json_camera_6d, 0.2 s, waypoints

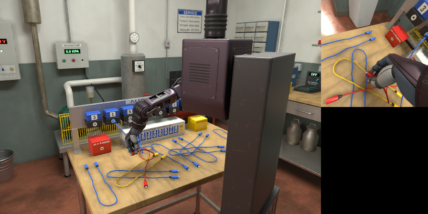R -118 203 1046, 22 98 -5, -73 19 66, 9, tips 14 28 104, 19 49 105, 3 49 105, -11 44 102, -24 45 92. Base. Camera 1414, 0 -96 -28
{"arm": {"position": [-0.118, 0.203, 1.046], "rotation": [-0.648, 0.109, -0.754, -0.730, 0.194, 0.656], "gripper": 0.009, "thumb": [0.014, 0.028, 0.104], "index": [0.019, 0.049, 0.105], "middle": [0.003, 0.049, 0.105], "ring": [-0.011, 0.044, 0.102], "little": [-0.024, 0.045, 0.092]}, "base": [0.000, 0.000, 0.000]}

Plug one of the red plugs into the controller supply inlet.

{"arm": {"position": [-0.119, 0.203, 1.047], "rotation": [-0.648, 0.108, -0.754, -0.730, 0.193, 0.656], "gripper": 0.000, "thumb": [0.014, 0.046, 0.097], "index": [0.017, 0.038, 0.101], "middle": [0.003, 0.044, 0.103], "ring": [-0.010, 0.042, 0.102], "little": [-0.023, 0.045, 0.092]}, "base": [0.039, 0.022, -0.059]}
